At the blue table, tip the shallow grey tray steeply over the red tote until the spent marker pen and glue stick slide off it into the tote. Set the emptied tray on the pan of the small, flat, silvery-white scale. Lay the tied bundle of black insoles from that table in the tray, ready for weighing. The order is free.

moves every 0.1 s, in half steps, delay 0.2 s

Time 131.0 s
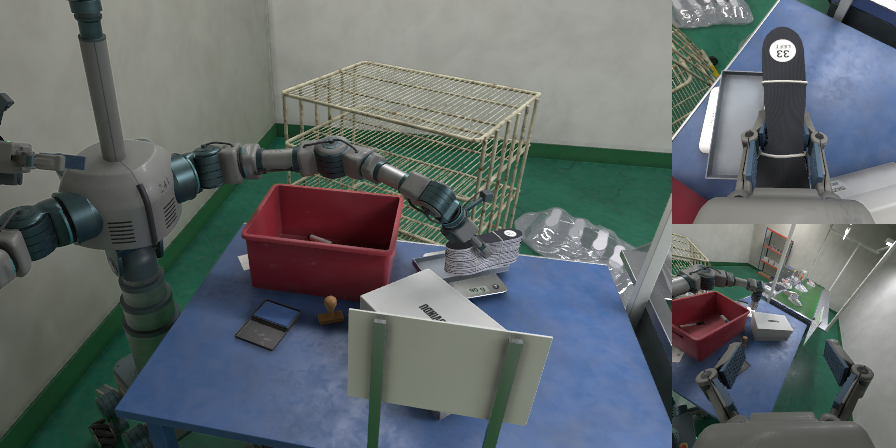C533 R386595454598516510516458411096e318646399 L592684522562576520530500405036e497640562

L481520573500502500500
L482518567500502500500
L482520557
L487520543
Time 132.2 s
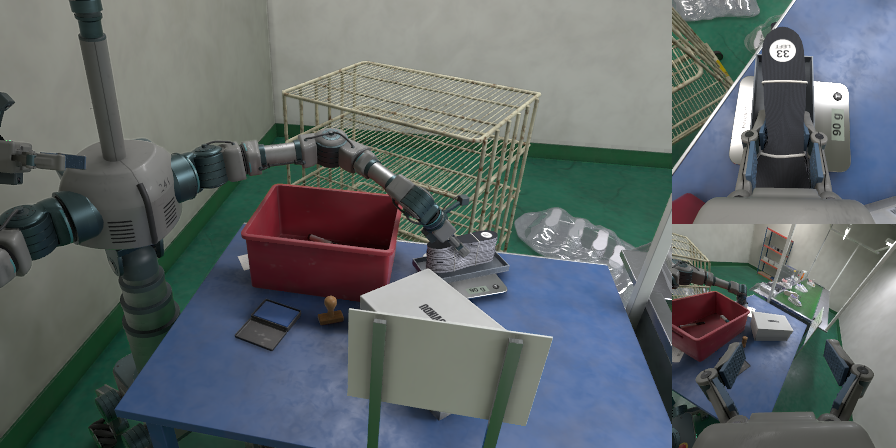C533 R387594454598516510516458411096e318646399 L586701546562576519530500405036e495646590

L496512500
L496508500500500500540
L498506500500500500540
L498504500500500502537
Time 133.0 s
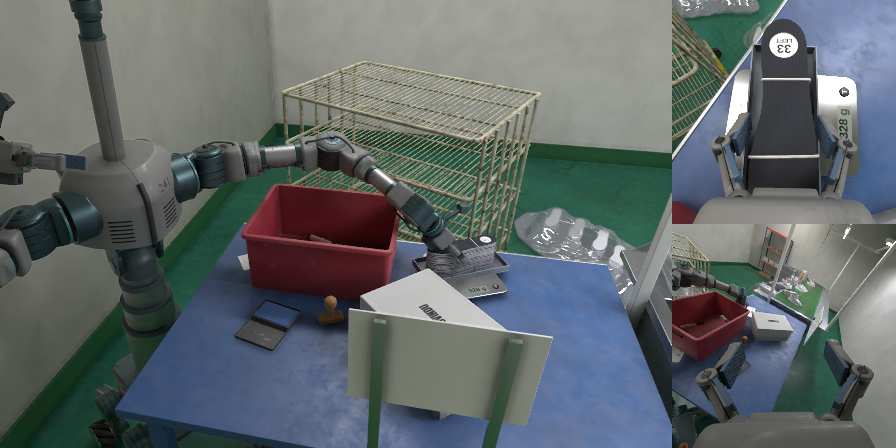C533 R387595454598516510515458411096e318646399 L586707546562577519530500405080e495648589

L498482502e500490496
L498466500
L496438498
L494414500
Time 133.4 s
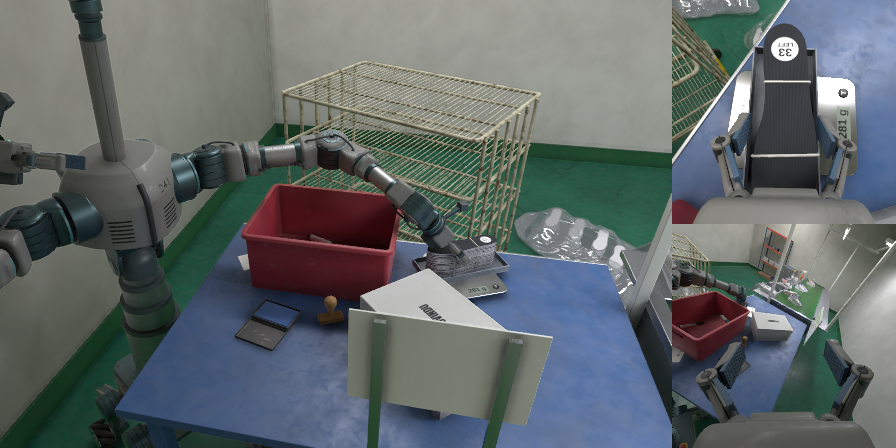C533 R387595454598516510515458411096e318646399 L586705546562576519530500404080e495647589

L486400499500500498500
L476400496
L463410490
L453424487e494472508
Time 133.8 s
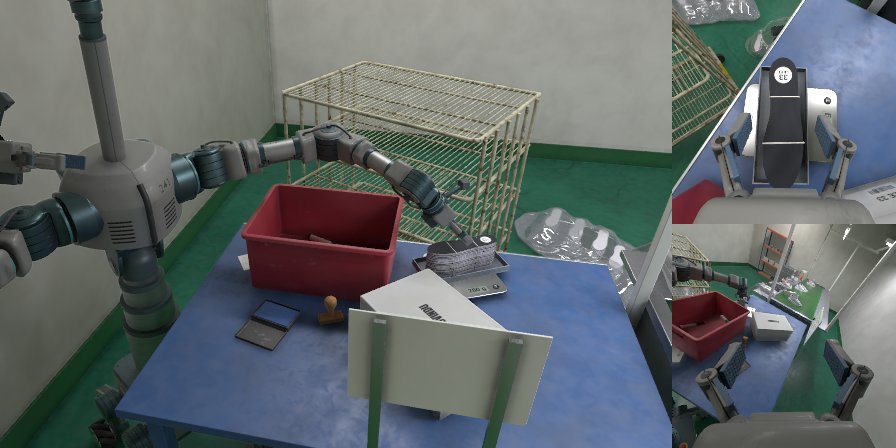C533 R386594454598516510515458411096e318646399 L584687545562576518529499404080e494642592

L459444489
L472466494
L486484497
hold
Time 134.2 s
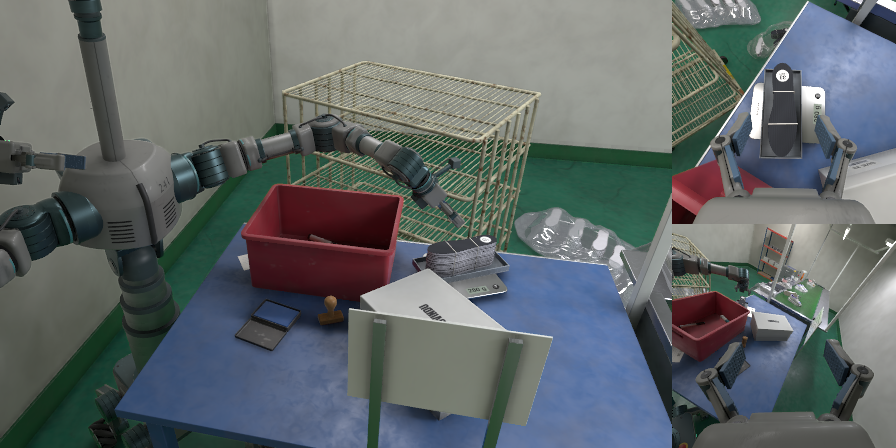C533 R386594454598515510515458411096e318646399 L576673543562576518529499404080e492637595

hold
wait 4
L498498500
hold
L498496500
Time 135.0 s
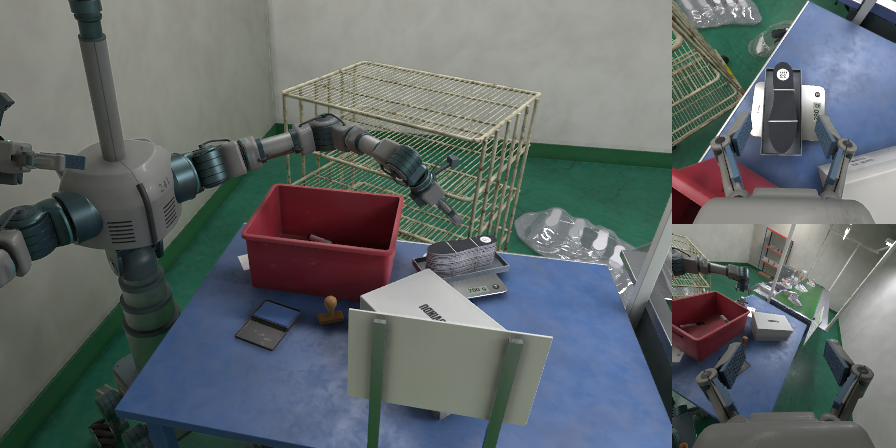C533 R386595454598516510515458411096e318646399 L575672542562576519529499404080e492636595

hold
hold
hold
hold
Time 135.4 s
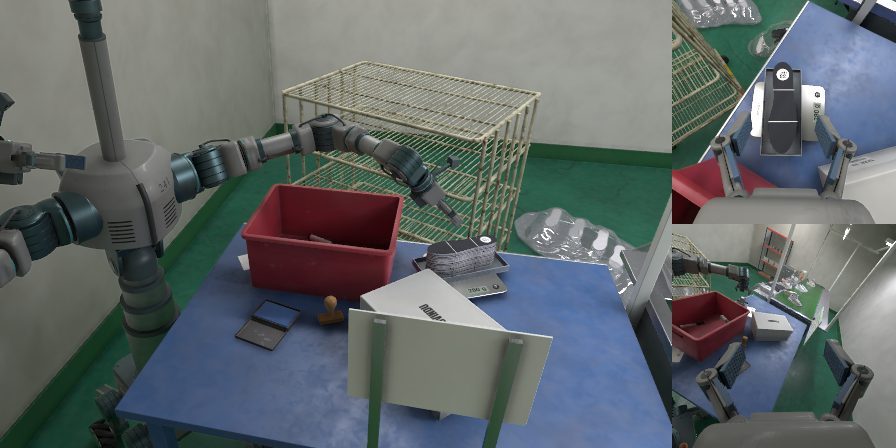C533 R386595454598516510515458411096e318646399 L575672542562576519529499404080e492636595

hold
hold
hold
hold
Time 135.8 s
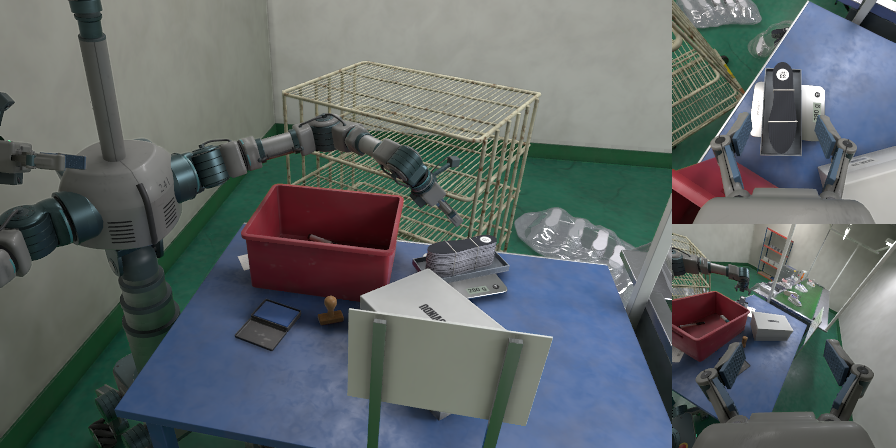C533 R386595454598516510515458411096e318646399 L575672542562576519529499404080e492636595

done
